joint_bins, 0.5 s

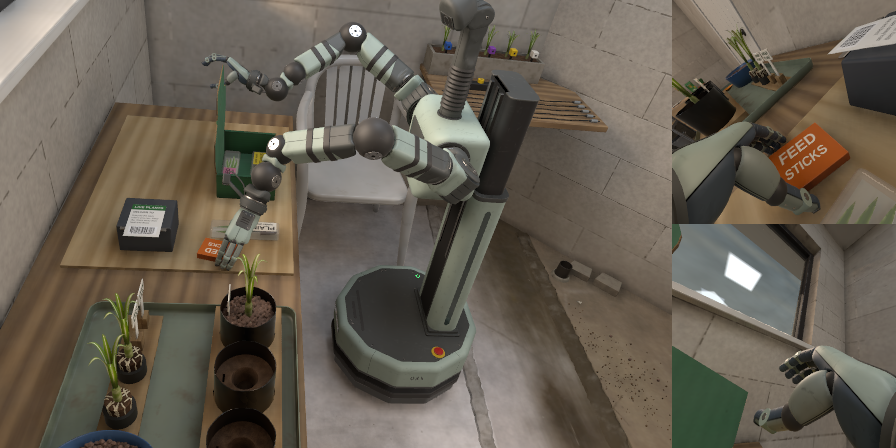R joints 126 29 37 91 6 62 -10, 726 -218 206, 93 14 -34, 36 -52 77, 56, tips 13 5 104, 17 74 106, 3 73 105, -10 74 102. L joints 126 19 27 75 61 -5 41, 632 354 24, 29 -6 -95, -22 -97 0, 75, tips 13 4 104, 18 -83 105, 4 -84 105, -10 -85 102. Torso joints 546. Base. Camera 555 1327 903, -14 -77 -62, -99 7 13

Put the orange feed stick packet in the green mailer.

128 128 128 128 128 128 128 177 128 128 128 128 128 128 128 128 128 128 128 128 128 128 128 128 128 128 128 204 128 123 128 128 132 128 128 133 128 128 134 128 128 128 128 128
